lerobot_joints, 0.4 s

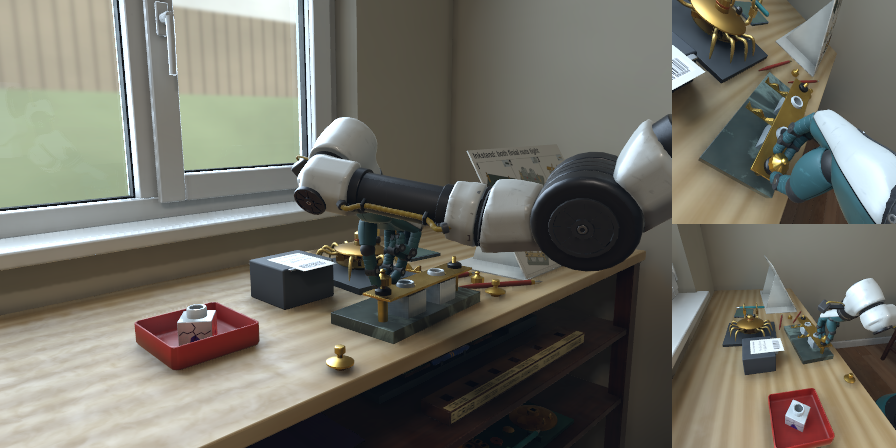R joints 45 19 55 -22 -105 97, 510 -505 92, 1 1 -100, -43 -90 -1, 19, tips 13 27 124, 24 62 125, 6 62 125, -10 43 56, -22 42 51. Torso joints 318. Base. Camera 340 273 317, 30 -94 -18, -95 -30 -2
{"j1.pos": 45.3, "j2.pos": 19.3, "j3.pos": 55.2, "j4.pos": -22.5, "j5.pos": -105.4, "j6.pos": 96.6, "grip.pos": 20, "thumb_x.pos": 13.3, "thumb_y.pos": 27.4, "thumb_z.pos": 124.2, "index_x.pos": 24.3, "index_y.pos": 61.9, "index_z.pos": 125.0, "middle_x.pos": 6.0, "middle_y.pos": 61.9, "middle_z.pos": 124.8, "ring_x.pos": -10.2, "ring_y.pos": 42.5, "ring_z.pos": 55.7, "little_x.pos": -21.7, "little_y.pos": 41.5, "little_z.pos": 50.7, "t1.pos": 318.3, "forward.pos": 0.0, "left.pos": 0.0, "turn_left.pos": 0.0}

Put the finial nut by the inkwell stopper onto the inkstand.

{"j1.pos": 38.1, "j2.pos": 21.0, "j3.pos": 66.9, "j4.pos": -20.1, "j5.pos": -100.4, "j6.pos": 82.0, "grip.pos": 30, "thumb_x.pos": 15.2, "thumb_y.pos": 23.7, "thumb_z.pos": 124.2, "index_x.pos": 24.2, "index_y.pos": 67.9, "index_z.pos": 124.9, "middle_x.pos": 6.0, "middle_y.pos": 67.2, "middle_z.pos": 124.8, "ring_x.pos": -10.3, "ring_y.pos": 42.8, "ring_z.pos": 55.4, "little_x.pos": -21.0, "little_y.pos": 40.6, "little_z.pos": 51.3, "t1.pos": 318.3, "forward.pos": 0.1, "left.pos": 0.1, "turn_left.pos": 0.0}
